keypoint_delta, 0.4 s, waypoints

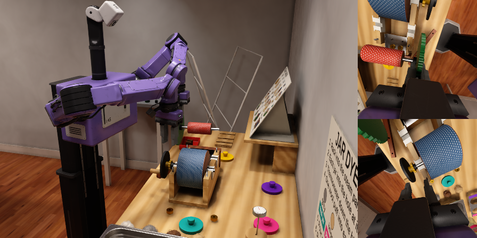R -36 466 1126, 1 100 1, 84 0 -54, 34. L -2 447 1326, 4 100 -1, -96 4 27, 12. Base. Camera 695, 0 32 95, 100 0 0

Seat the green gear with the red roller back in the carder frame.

R447471393508500511488500488 L488541431518499493494499500 B500500500
